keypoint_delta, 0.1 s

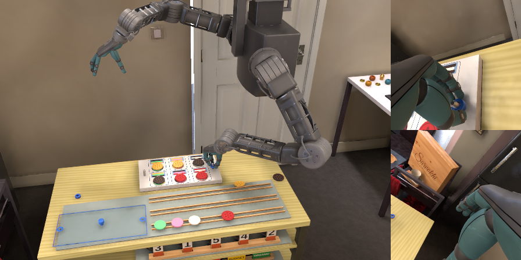R -355 607 1395, 0 100 0, -99 0 -16, 96, tips 15 -12 123, 21 106 124, 4 106 125, -13 107 122. L 76 1049 1346, 0 100 -1, 63 -1 -78, 18, tips 15 -30 124, 24 -63 125, 6 -64 125, -10 -42 60. Base. Camera 1095, 0 54 84, 100 1 0

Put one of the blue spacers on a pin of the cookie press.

R500500500 L501507501497500503502500496t500499500i500501500m500502500r500500500 B500500500
